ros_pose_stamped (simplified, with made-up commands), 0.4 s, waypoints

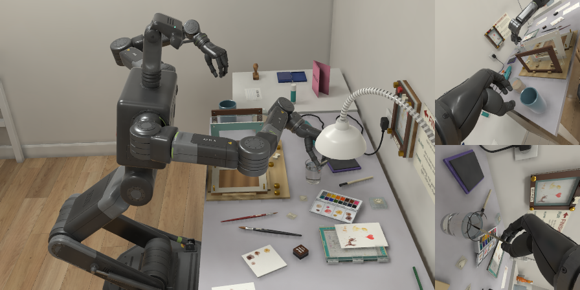R 611 -100 120, 12 -68 -72, 99 10 7, 3, tips 15 36 125, 24 53 125, 6 55 125, -10 40 65, -21 39 58. L 259 442 217, 22 -20 -96, -71 64 -29, 22, tips 15 -28 124, 24 -65 125, 6 -65 125, -10 -41 66, -21 -39 60. Base. Camera 350 -1572 1117, -5 85 -53, 100 2 -5
right_pose: {position: {x: 0.6109, y: -0.0996, z: 0.1203}, orientation: {x: 0.631, y: 0.679, z: -0.227, w: 0.297}}
right_gripper: {position: 0.0030}
right_thumb: {thumb_x: 0.0147, thumb_y: 0.0360, thumb_z: 0.1245}
right_index: {index_x: 0.0237, index_y: 0.0530, index_z: 0.1254}
right_middle: {middle_x: 0.0062, middle_y: 0.0550, middle_z: 0.1250}
right_ring: {ring_x: -0.0096, ring_y: 0.0402, ring_z: 0.0645}
right_little: {little_x: -0.0212, little_y: 0.0392, little_z: 0.0583}
left_pose: {position: {x: 0.2594, y: 0.4417, z: 0.2167}, orientation: {x: -0.403, y: 0.903, z: -0.136, w: 0.060}}
left_gripper: {position: 0.0218}
left_thumb: {thumb_x: 0.0151, thumb_y: -0.0281, thumb_z: 0.1245}
left_index: {index_x: 0.0235, index_y: -0.0652, index_z: 0.1254}
left_middle: {middle_x: 0.0059, middle_y: -0.0646, middle_z: 0.1254}
left_ring: {ring_x: -0.0096, ring_y: -0.0407, ring_z: 0.0662}
left_little: {little_x: -0.0207, little_y: -0.0389, little_z: 0.0598}
base: {forward: 0.0000, left: 0.0000, turn_left: 0.000}

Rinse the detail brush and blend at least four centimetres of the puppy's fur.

right_pose: {position: {x: 0.5904, y: -0.1357, z: 0.1868}, orientation: {x: 0.644, y: 0.667, z: -0.232, w: 0.294}}
right_gripper: {position: 0.0000}
right_thumb: {thumb_x: 0.0151, thumb_y: 0.0383, thumb_z: 0.1239}
right_index: {index_x: 0.0239, index_y: 0.0510, index_z: 0.1253}
right_middle: {middle_x: 0.0061, middle_y: 0.0547, middle_z: 0.1249}
right_ring: {ring_x: -0.0097, ring_y: 0.0403, ring_z: 0.0643}
right_little: {little_x: -0.0207, little_y: 0.0392, little_z: 0.0591}
left_pose: {position: {x: 0.2592, y: 0.4419, z: 0.2168}, orientation: {x: -0.403, y: 0.903, z: -0.136, w: 0.061}}
left_gripper: {position: 0.0219}
left_thumb: {thumb_x: 0.0152, thumb_y: -0.0282, thumb_z: 0.1245}
left_index: {index_x: 0.0235, index_y: -0.0654, index_z: 0.1250}
left_middle: {middle_x: 0.0058, middle_y: -0.0648, middle_z: 0.1255}
left_ring: {ring_x: -0.0097, ring_y: -0.0408, ring_z: 0.0657}
left_little: {little_x: -0.0213, little_y: -0.0388, little_z: 0.0598}
